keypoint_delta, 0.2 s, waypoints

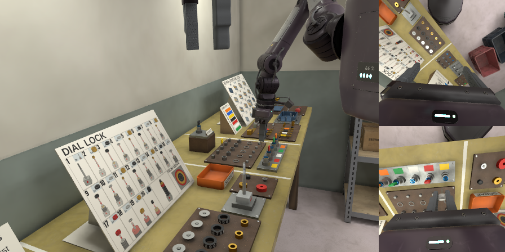R 266 361 1049, -7 100 3, -43 0 -90, 18. L 24 -4 448, 0 100 0, 31 0 -95, 110. Base. Camera 471, -2 27 96, 100 6 0

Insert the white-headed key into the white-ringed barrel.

R535500533486500497494500512 L500500501 B500500500
